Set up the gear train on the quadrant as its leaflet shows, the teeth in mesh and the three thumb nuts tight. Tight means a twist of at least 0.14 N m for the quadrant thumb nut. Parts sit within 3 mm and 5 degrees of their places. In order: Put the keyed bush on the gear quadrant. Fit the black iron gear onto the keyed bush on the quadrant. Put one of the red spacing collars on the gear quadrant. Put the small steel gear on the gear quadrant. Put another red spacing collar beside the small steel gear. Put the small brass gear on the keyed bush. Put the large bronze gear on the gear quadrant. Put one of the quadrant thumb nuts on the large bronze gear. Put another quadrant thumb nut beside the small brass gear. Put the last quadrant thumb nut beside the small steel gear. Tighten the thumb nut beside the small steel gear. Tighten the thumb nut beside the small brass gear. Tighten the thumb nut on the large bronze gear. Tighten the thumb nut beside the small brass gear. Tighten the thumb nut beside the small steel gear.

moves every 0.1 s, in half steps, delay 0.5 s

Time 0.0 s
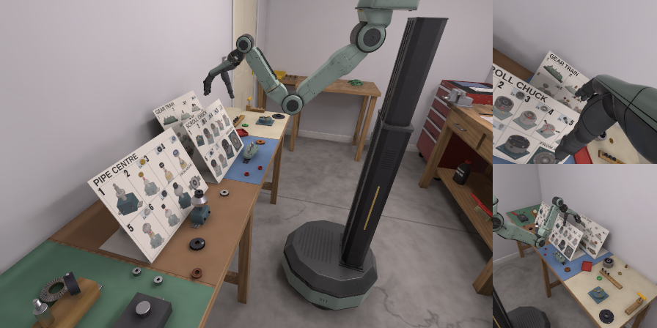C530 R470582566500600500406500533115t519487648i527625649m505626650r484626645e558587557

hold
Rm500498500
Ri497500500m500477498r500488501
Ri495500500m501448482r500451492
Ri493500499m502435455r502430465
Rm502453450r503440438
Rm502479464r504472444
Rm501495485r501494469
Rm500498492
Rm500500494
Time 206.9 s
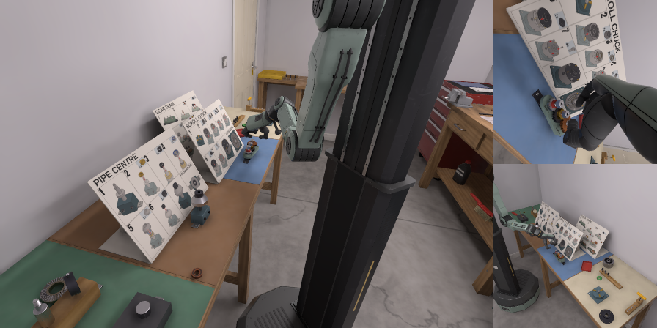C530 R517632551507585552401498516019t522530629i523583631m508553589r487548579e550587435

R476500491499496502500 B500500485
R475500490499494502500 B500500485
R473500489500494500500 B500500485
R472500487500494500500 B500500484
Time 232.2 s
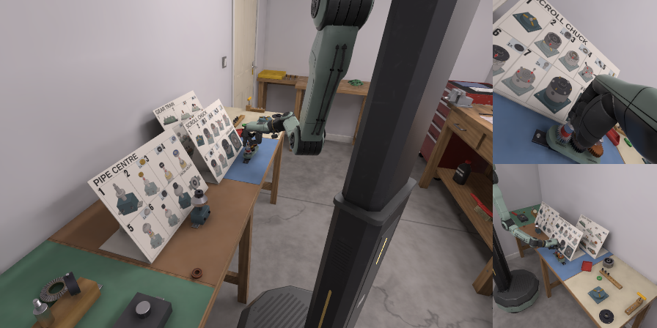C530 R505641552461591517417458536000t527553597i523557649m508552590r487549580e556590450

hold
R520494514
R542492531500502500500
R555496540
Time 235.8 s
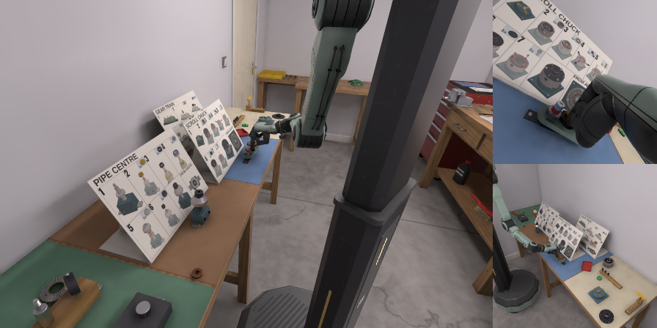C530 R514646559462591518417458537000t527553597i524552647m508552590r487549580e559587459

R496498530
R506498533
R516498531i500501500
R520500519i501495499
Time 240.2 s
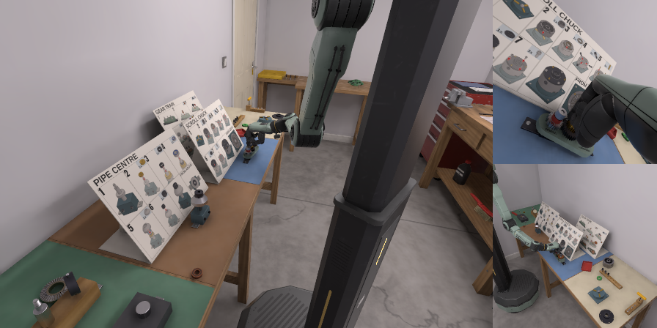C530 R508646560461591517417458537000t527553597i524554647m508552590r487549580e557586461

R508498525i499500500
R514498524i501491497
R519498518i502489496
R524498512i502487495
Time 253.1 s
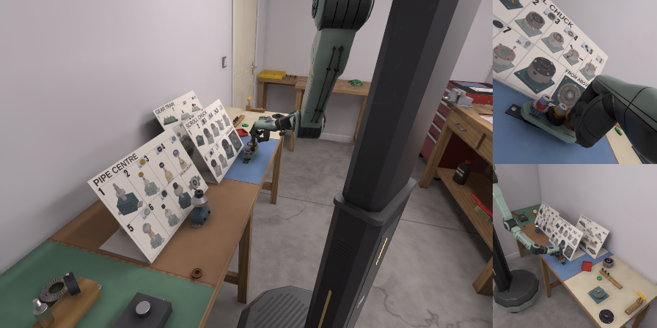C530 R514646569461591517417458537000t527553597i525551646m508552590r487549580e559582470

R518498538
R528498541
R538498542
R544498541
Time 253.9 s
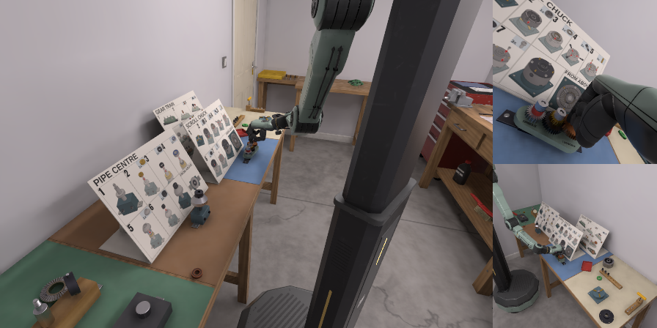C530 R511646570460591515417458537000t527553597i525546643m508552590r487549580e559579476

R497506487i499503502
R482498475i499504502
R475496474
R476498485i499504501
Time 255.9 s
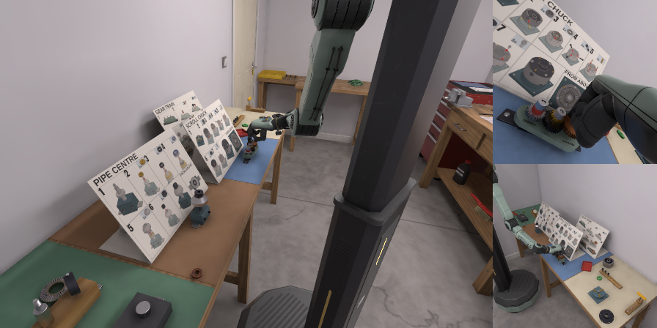C530 R511646572461591517417458537000t527553597i522562650m508552590r487549580e559580475

Ri501495499
Ri501495498
Ri501494498
R501500496i500496499
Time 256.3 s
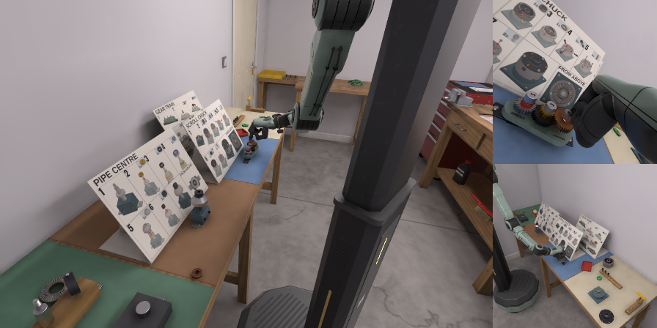C530 R514646576461591517417457537000t527553597i522564651m508552590r487549580e560578479

Ri501491497
Ri501491497
Ri501494498
Ri501495498
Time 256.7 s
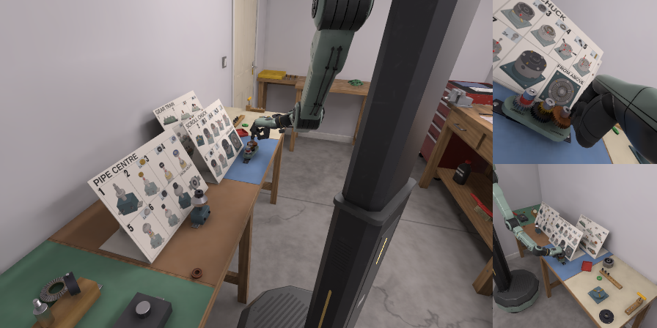C530 R516645577461591518417458537000t527553597i523561650m508552590r487549580e561577479

R499502494
R501502493i501495498
R506502489i501494498
R511502486
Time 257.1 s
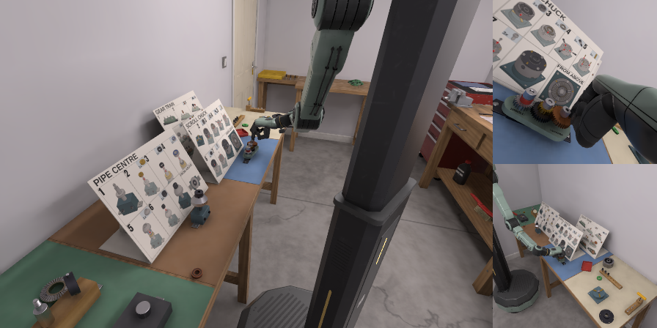C530 R516645577461591518417458537000t527553597i523558649m508552590r487549580e561577479

R511500480
R506500479i500498499
R501500480
R496500479
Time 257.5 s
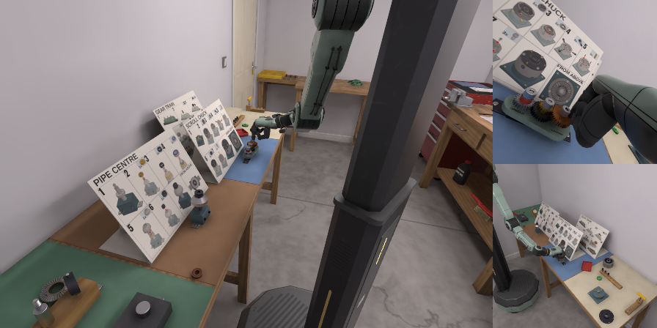C530 R517645577461591518417458537000t527553597i523557649m508552590r487549580e561577479

R492502481i500502501
R488502483
R489498488i499503501
R486500491
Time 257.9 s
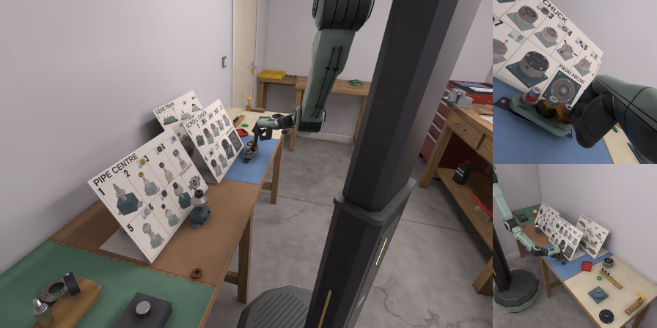C530 R519645574461591518417458537000t527553597i524554648m508552590r487549580e561580475

R481500495i499504501
R477500499i499503501
R477500507
R481500513
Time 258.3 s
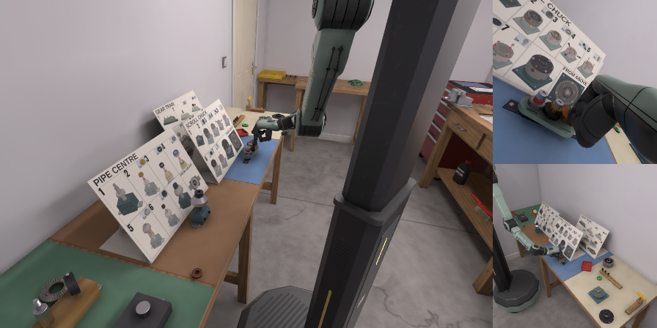C530 R518646570462591518417458537000t527553597i524554648m508552590r487549580e561582471

R488500518i499505502
R492500522i499506502
R495498525i499507502
R503498525
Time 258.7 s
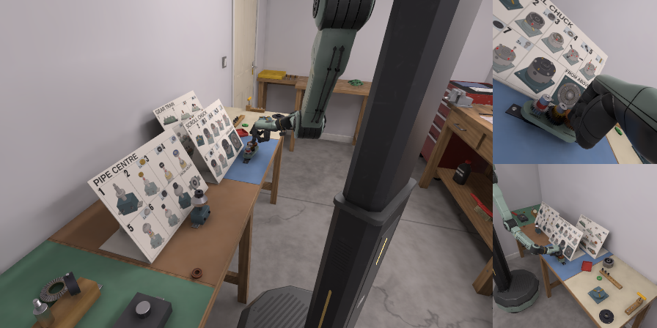C530 R515646568461591517417458537000t527552597i524553647m508552590r487549580e560582470

R508498525
R510500519
R513498513i500498499
R513498506
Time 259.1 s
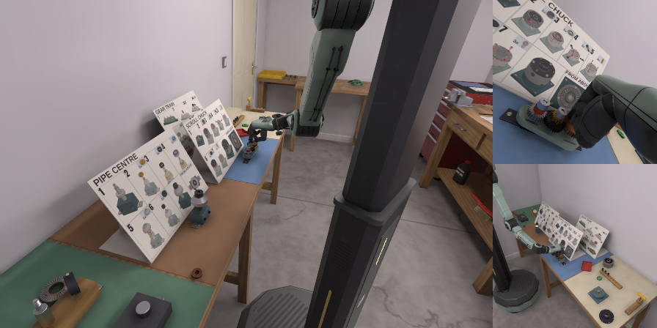C530 R511646570461591517417458537000t527553597i523557649m508552590r487549580e558581473

R515498504i500497499
R516498503i501495498
R517500498i501493498
R516500493i501492497
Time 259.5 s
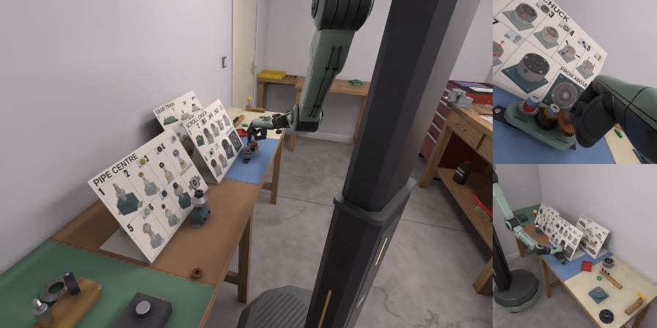C530 R513646575461591517417458537000t527553597i523562650m508552590r487549580e559578478

R514500486i501491497
R510500482i501491497
R502500478i501492497
R498502480i500497499
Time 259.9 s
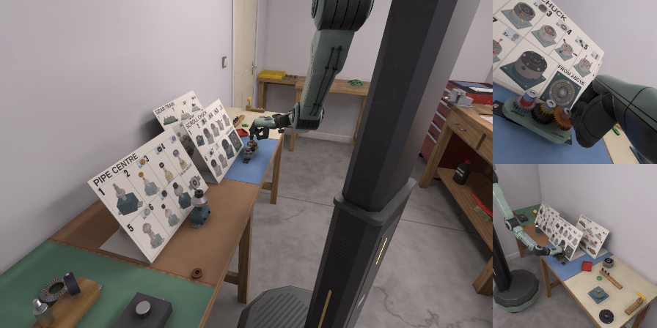C530 R516645576461591518417458537000t527553597i522563650m508552590r487549580e560577479

R495502481i500497499
R494500485i499503502
R492500488i499505502
R489500491i499505502
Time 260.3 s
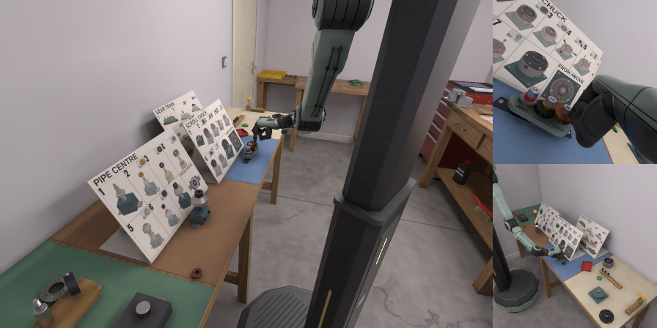C530 R519645574461591518417458537000t527553597i524553647m508552590r487549580e561579475

R485500493i499505502
R481500495i499506502
R479500501i499507503
R478500508
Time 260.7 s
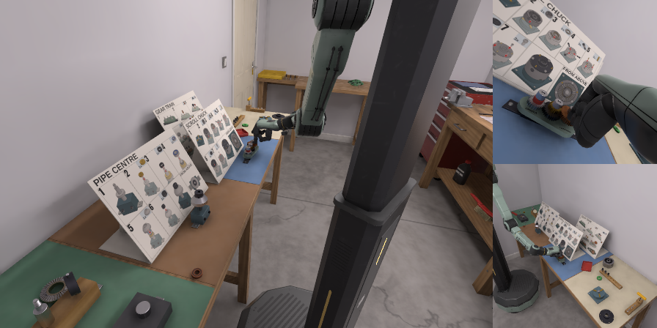C530 R518646570461591518417458537000t527553597i524552647m508552590r487549580e561581472

R482498516i499507502
R489498520i498509503
R495498522i498510503
R498498524i498508503
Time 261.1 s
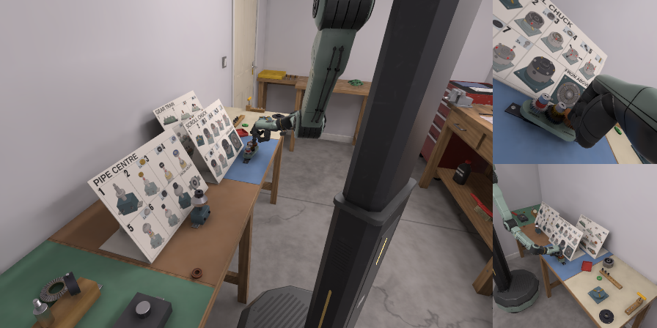C530 R515646568461591517417458537000t527552597i524553648m508552590r487549580e560582470

R504498524i499507502
R505498517
R502498507i501495499
Ri501493498
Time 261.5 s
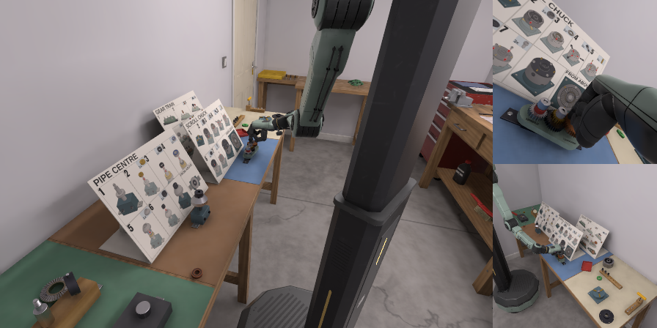C530 R512646570461591517417458537000t527553597i523558649m508552590r487549580e559581473

Ri501492498
Ri501494498
R503500500i501494498
R507500504i501497499
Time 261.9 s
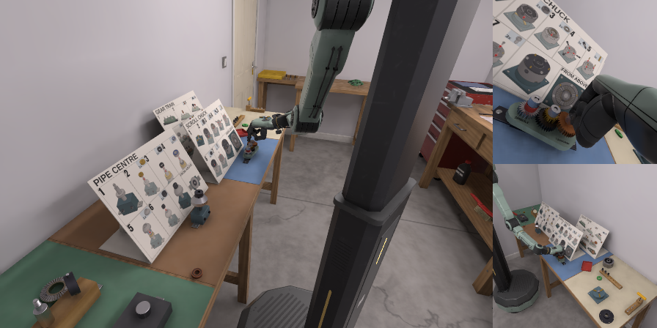C530 R512646574461591517417458537000t527553597i522566651m508552590r487549580e559579477

R508500506i501496499
R511500506
R513500506
R513500506i501493498
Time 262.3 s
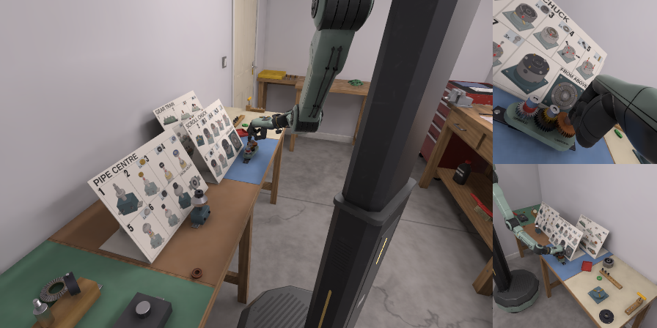C530 R512645574461591517417458537000t527553597i523561650m508552590r487549580e559579477

R513500503i501492497
R514500499i501491497
R514500496
R511500493
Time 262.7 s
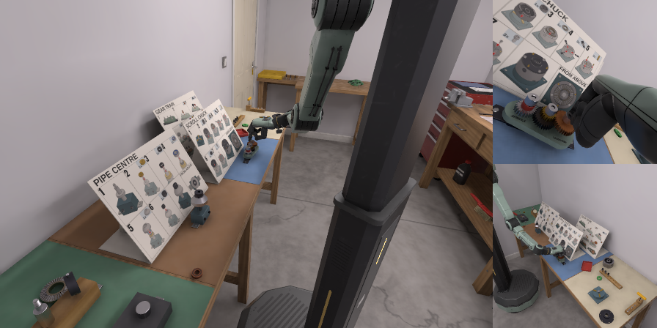C530 R513646576461591517417458537000t527553597i523562650m508552590r487549580e560578478

R510502490i501492497
R509502489
R506500487
R503500487
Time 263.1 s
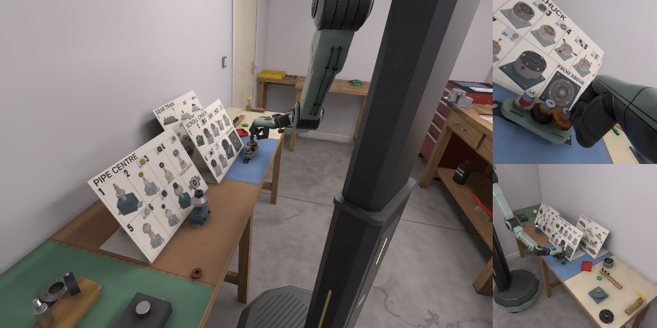C530 R515645577461591518417457537000t527553597i523560650m508552590r487549580e560577479

R503500487i500499500
R500500487i500501500
R499502486
R499502486i499502501
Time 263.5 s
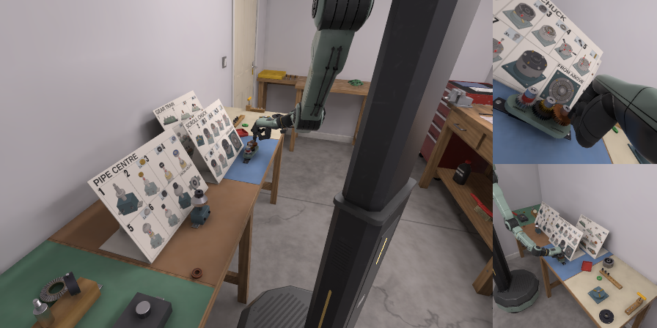C530 R518646576461591518418458537000t527553597i524554648m508552590r487549580e561578478

R497500487i499503501
R496498489i499503501
R495500491i499503501
R492500494i499501500
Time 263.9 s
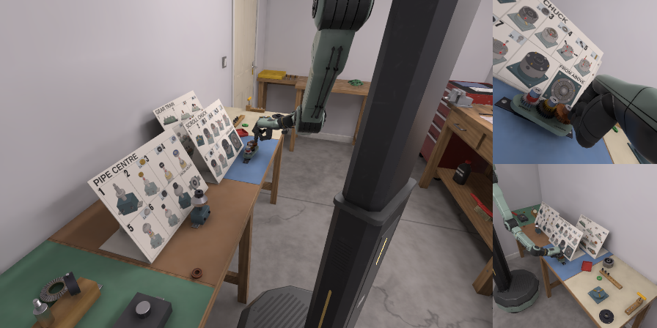C530 R519645573461591518417458537000t527553597i524552647m508552590r487549580e561580475

R491500492
R489500494i499502500
R488500496
R487500497
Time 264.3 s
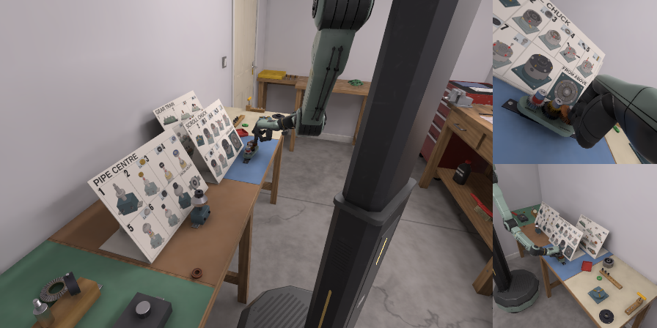C530 R519645571461591518417458537000t527552597i524555648m508552590r487549580e561581472

R486500499i499503501
R485500503i498507502
R485500506
R487500510i499505502
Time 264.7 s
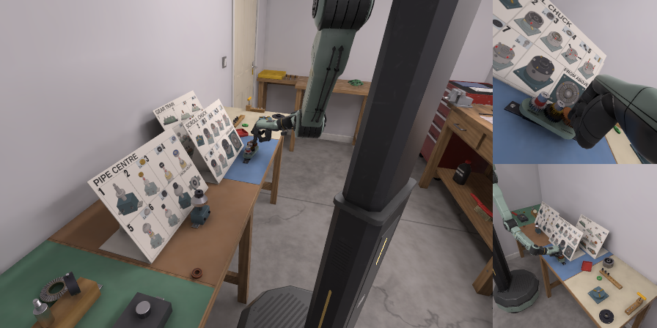C530 R518645569461591518417458537000t527552597i524554648m508552590r487549580e561582471

R490500512i499505502
R491500514i498506502
R493500515i498509503
R496500517i498509503
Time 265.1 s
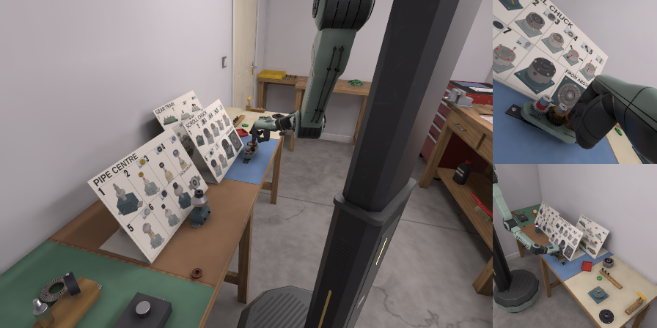C530 R515645568461591517417458537000t527551597i524553647m508552590r487549580e560582470

R498500519i498510503
R499498520i498509502
R500498518
R504498514i499502500
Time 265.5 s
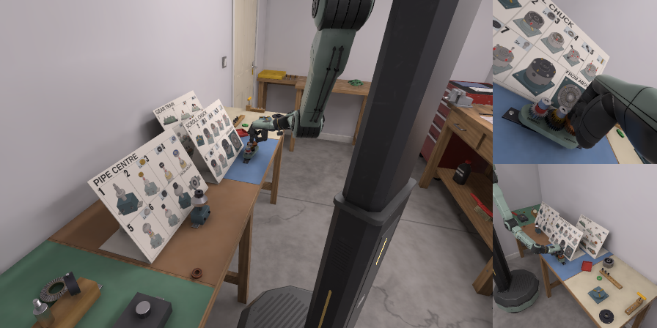C530 R512646569461591517417458537000t527552597i524554648m508552590r487549580e559582471

R507500511
R508498512
R510498513i499501500
R513500513
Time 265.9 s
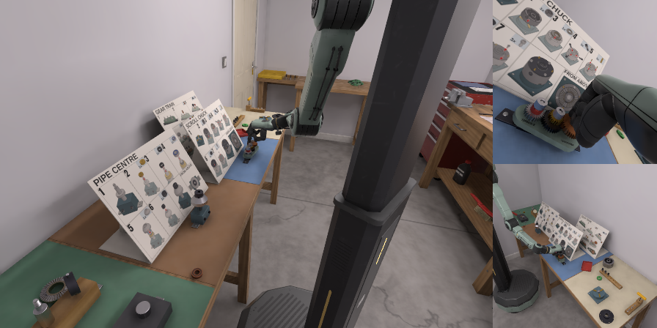C530 R511646572461591517417458537000t527553597i522562650m508552590r487549580e558581474

R514500509i499500500
R513500506
R513500503i500498499
R512500502i500496499
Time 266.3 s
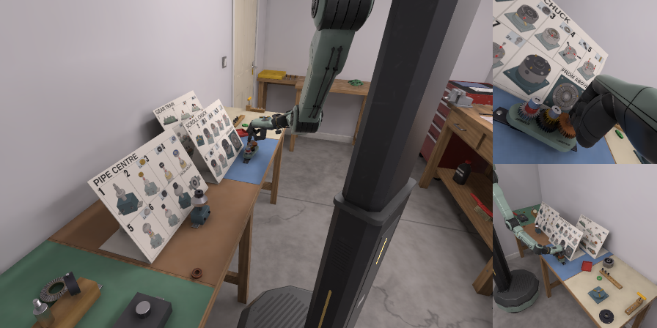C530 R512645574461591517417458537000t527553597i522562650m508552590r487549580e559579477

R513500500i500495498
R513502497
R512502494i501494498
R513502490i500497499
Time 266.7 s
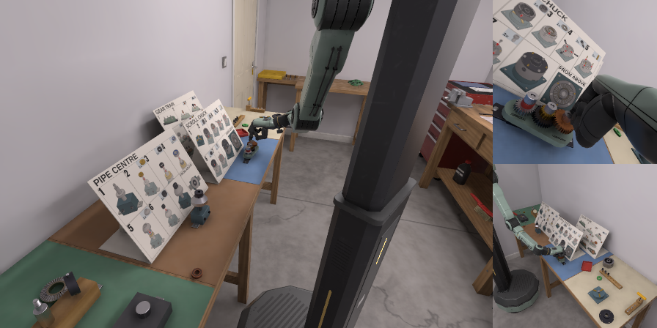C530 R514646576461591517417458537000t527553597i522563651m508552590r487549580e560578479

R510502488i500497499
R506500487
R503500487i500498499
R501500486
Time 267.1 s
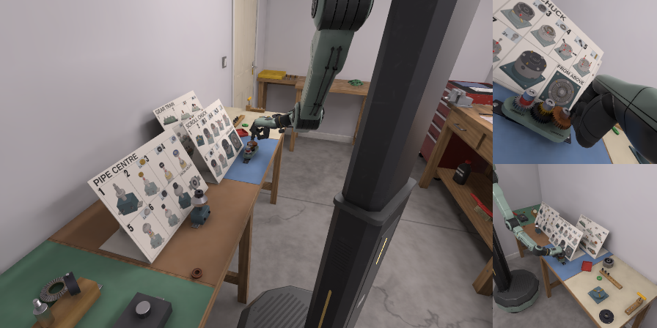C530 R516645577461590518417457537000t527553597i523560650m508552590r487549580e561577479

R500500487
Ri499500500
Ri500501500
R496502492
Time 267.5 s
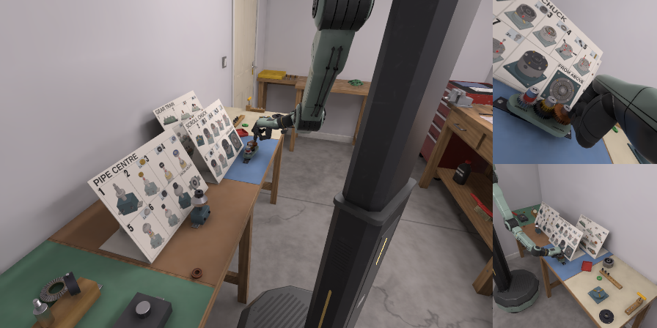C530 R519645575461591518417458537000t527553597i523557649m508552590r487549580e561578477

hold
R497500495i499502501
R501496496
R504488498
R504474498
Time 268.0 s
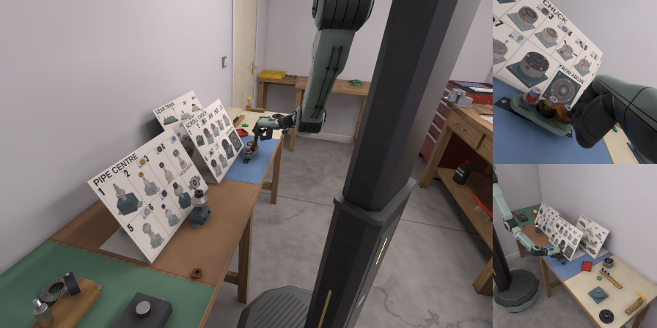C530 R520645574462591518417458537000t527552597i523556648m508552590r487549580e562579476

R504464501
R502458501i500501500
R500460500
R500472500
R500484500
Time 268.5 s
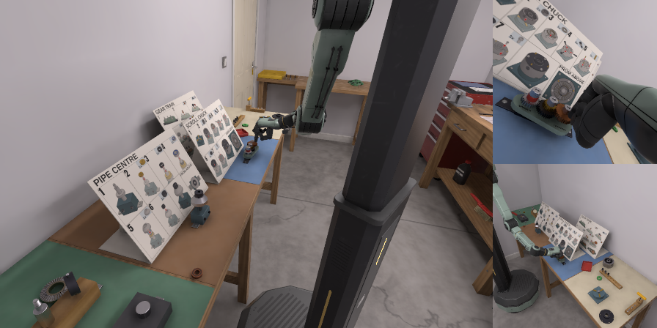C530 R520644574461591517417458537000t527552597i523557649m508552590r487549580e562579476

R499492502
hold
hold
hold
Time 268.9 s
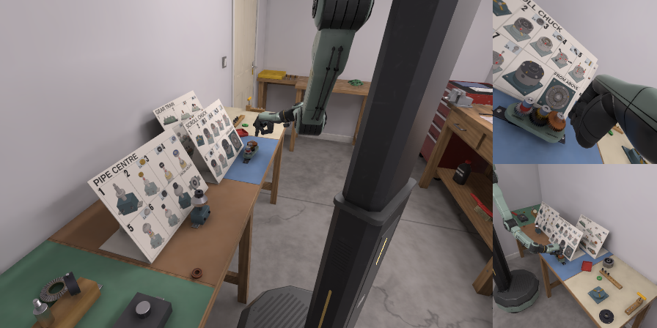C530 R520635574462591518417458537000t527552597i523557649m508552590r487549580e562581473

Rt500501501i499504501
Rt500501513i499517505m499501510
Rt497485541i498539506m498512535
Rt493454551i502553503m499544555
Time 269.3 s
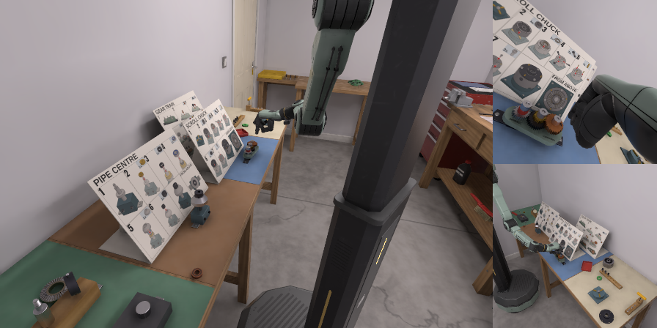C530 R520633574461591517417458537000t527552597i523556649m508552590r487549580e562581473

Rt494441536i508551497m500561546
Rt496452512m502554523
Rt499473499i506517496m502535505
Rm501517501
hold
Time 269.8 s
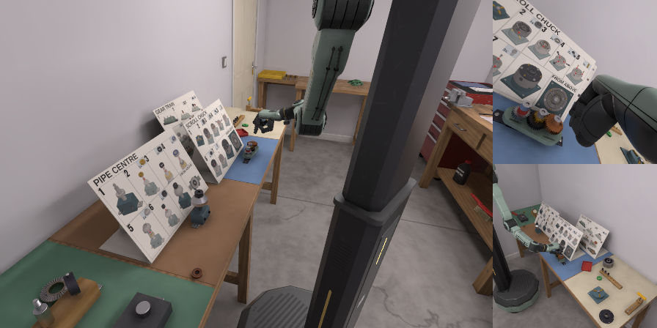C530 R520633574461591517417458537003t525548625i522583654m507556614r487549580e562581473

hold
R496496499498494496500t500503501i500496501m500495500
R493492499496486489500t500507501i500493501m500491500
R486492499494476479500t500510501i500490501m500489500
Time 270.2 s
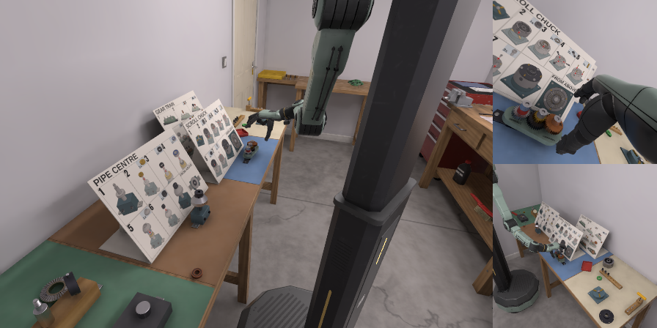C530 R520633574461591517417458537109t520492649i530623650m508617650r487549580e562581473

R478498498492466472500t500511500i500490500m500489500
R476504498491460467500t500511500i500490500m500489500
R474512497492458465500t499511500i500490500m500489500
R477524497497464469500t500511500i500490500m500489500
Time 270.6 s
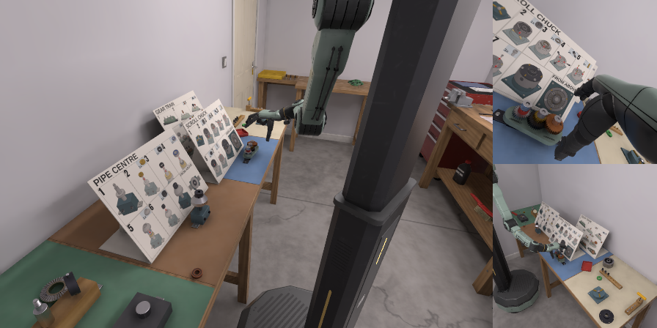C530 R520633574463592515415460535115t520489648i531623650m508623650r487549580e561579476

R483532496499474476500t500511500i500490500m500489500
R491530498500486487500t500510500i500490500m500489500
R498524499t500510500i500490500m500489500
R501522498500500500500t500509500i500490500m500489500
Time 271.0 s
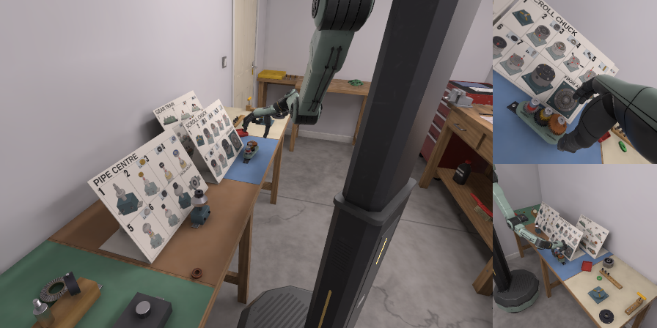C530 R516634573482598503402482512087t520503649i531609650m508608650r487549580e556570490

R500520500t500509500i500489500m500489500
R499514502500500500500t500509500i500489500m500494500
R500510500t500509500i500494500m500494500
R500506500t500503500i500495500
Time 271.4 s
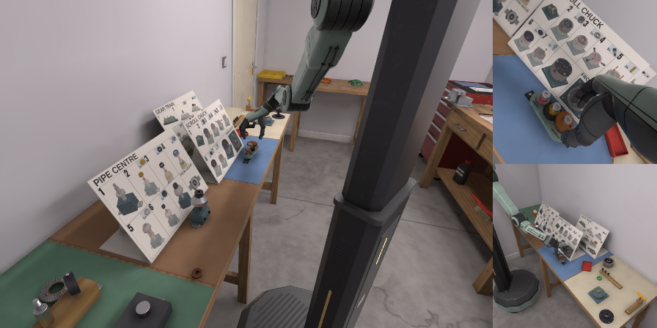C530 R514641572496600500400496495061t520516649i531597650m508595650r487549580e552564496

Rt500504500
Rt500503499i500495499m500498499
Rt500502500i500500499m500500499
Rt500501500i500497500m500498500
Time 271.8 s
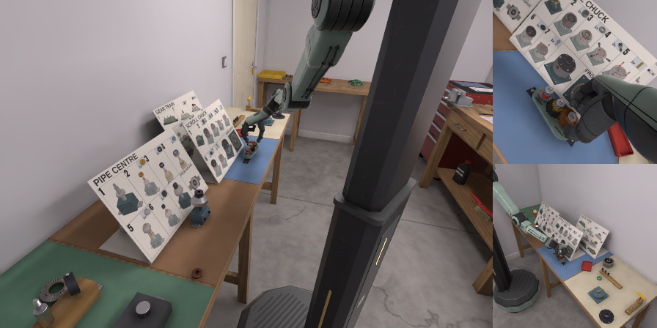C530 R514644572496600499400496495037t520527649i531583651m508583650r487549580e552563497

Rt500499500i500496500m500496500
hold
Ri500494500m500495500
Ri500495500m500496500
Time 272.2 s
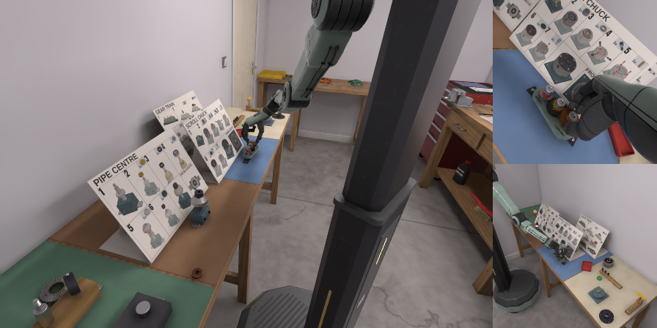C530 R514645572496600500400496495029t520531649i531579650m508579650r487549580e552563497

Ri500495500m500496500
Ri500494500m500495500
Ri500499500m500495500
Rt500502500i500498499m501500500
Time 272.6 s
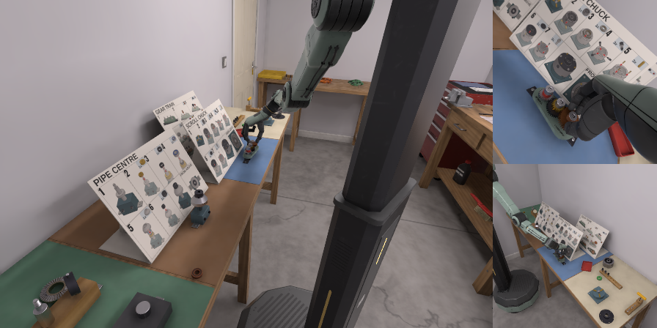C530 R514645572496600500400496495026t519531649i531575650m508576650r487549580e552563497

Rt501511498i499495498m500497498r500500499
Rt502523494i498489496m499491495r500500496
Rt504535488i497483493m499485492
Rt503532487i496482492m499484492r500500496
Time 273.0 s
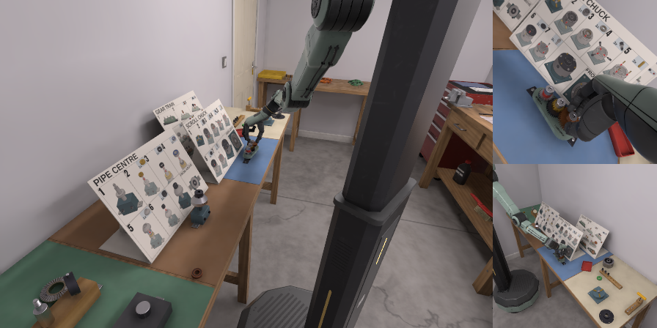C530 R514645572496600500400496495021t519530649i531570651m508571650r487549580e552563497

Rt503533487i496481492m499483492r500500497
Rt503532487r500500497
Rr500500497
Rr500501497
